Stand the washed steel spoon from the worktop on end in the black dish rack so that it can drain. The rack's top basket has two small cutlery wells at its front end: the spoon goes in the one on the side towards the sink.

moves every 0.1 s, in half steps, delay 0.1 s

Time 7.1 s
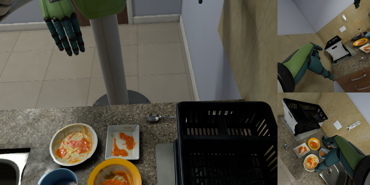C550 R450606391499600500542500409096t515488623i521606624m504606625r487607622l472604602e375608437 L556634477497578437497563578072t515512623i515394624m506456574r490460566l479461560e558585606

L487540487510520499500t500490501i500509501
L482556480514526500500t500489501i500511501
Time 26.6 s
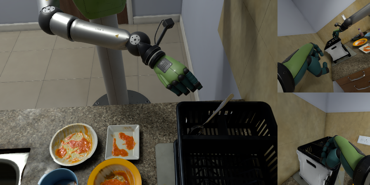C550 R536640368571566476520448417000t518536605i519553607m506544569r490541561l479540555e420625438 L553634477498578437497563578013t518473607i517433608m506457574r490460566l479461560e556579603

hold
Rt500504501
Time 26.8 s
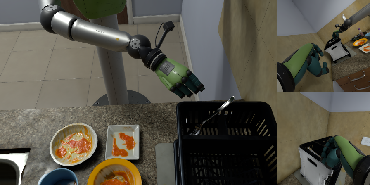C550 R537642369570568479525448418000t518538606i519552607m506543572r490540564l479539557e421624439 L553634476498578437497563578013t518473607i517433608m506457574r490460566l479461560e556579603

Rt500504500
R500500500t500501499i500498499m500500499
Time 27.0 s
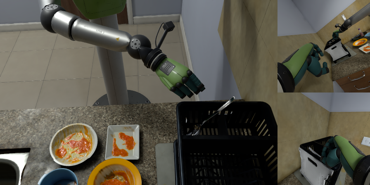C550 R537642369570568479525448418000t517540607i519552608m506543574r490540566l478539559e422623439 L553634477498578437497563578013t518473607i517433608m506457574r490460566l479461560e556579603

Rt500502498i500497498m500500497r500500498l501501498
R498496503t500501499i500498499m500500498l501500498
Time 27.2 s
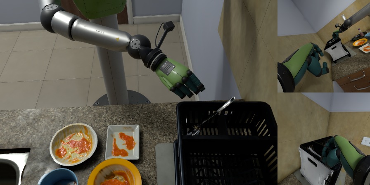C550 R537642369570568479525448418000t517540607i519552608m506543574r490540566l478539559e422623439 L553634477498578437497563578013t518473607i517433608m506457574r490460566l479461560e556579603

R486478515t500495500i499506500l500500499
R475462529502504501500t499486502i498517501m500500501r500500501l500500501
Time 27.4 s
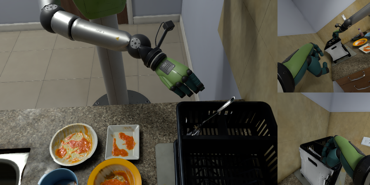C550 R536642369570568479525448418000t517540606i519552608m506543572r491540564l479539558e421623439 L553634477498578437497563578013t518473607i517433608m506457574r490460566l479461560e556579603

R466450543503510502500t499480500i497521500m500500502l500500502
R462448550503514502500t499485501i498517500r500500502
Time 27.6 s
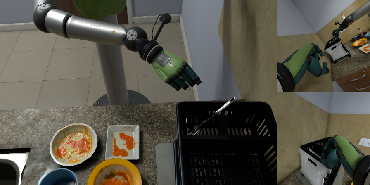C550 R533637373569569478524449417007t517531607i518563608m506543573r491540565l479539558e417622437 L553634477498578437497563578013t518473607i517433608m506457574r490460566l479461560e556579603

R462452550503516502500t500491500e457466494
R465462544506516501500t500497500e466466498
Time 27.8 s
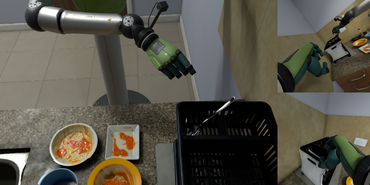C550 R529631378567569474519450415023t516521607i516573608m506543574r491540566l479539559e411619436 L553634477497578437497563578013t518473607i517433608m506457574r490460566l479461560e556579603

R473470540505514503500t500499499e477472500
R478478531503512502500e486478500
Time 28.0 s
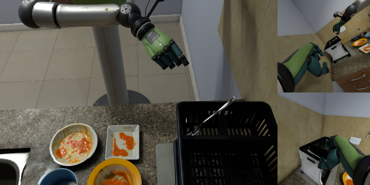C550 R525627383566570472514452414026t516519607i516575608m506543574r491540566l479539559e407615436 L553634477497578437497563578013t518473607i517433608m506457574r490460566l479461560e556579603

R488488516e493488500
R495496504502502501500
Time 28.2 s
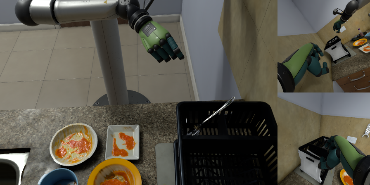C550 R523625386564570469511452413025t516519607i516575608m506543574r491540566l479539559e405613436 L553634477498578437497563578013t518473607i517433608m506457574r490460566l479461560e556579603

R500500500
hold
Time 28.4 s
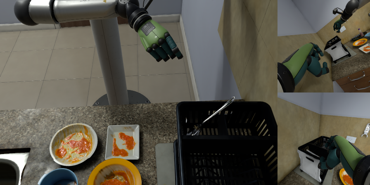C550 R523625386564571470511453412025t516519607i516575608m506543574r491540566l479539559e405612436 L553634476498578437497563578013t518473607i517433608m506457574r490460566l479461560e556579603

hold
hold
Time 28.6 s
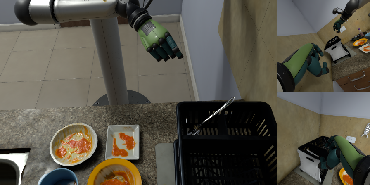C550 R523625386564571470511453412025t516519607i516575608m506543574r491540566l479539559e405612436 L553634477498578437497563578013t518473607i517433608m506457574r490460566l479461560e556579603

hold
hold
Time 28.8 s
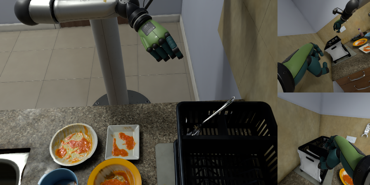C550 R523625386564571470511453412025t516519607i516575608m506543574r491540566l479539559e405612436 L553634477498578437497563578013t518473607i517433608m506457574r490460566l479461560e556579603

hold
hold
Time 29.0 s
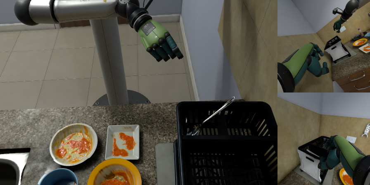C550 R523625386564571470511453412025t516519607i516575608m506543574r491540566l479539559e405612436 L553634477498578437497563578013t518473607i517433608m506457574r490460566l479461560e556579603

hold
hold
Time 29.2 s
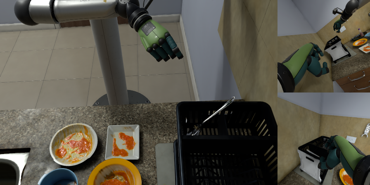C550 R523625386564571470511453412025t516519607i516575608m506543574r491540566l479539559e405612436 L553634477498578437497563578013t518473607i517433608m506457574r490460566l479461560e556579603

done
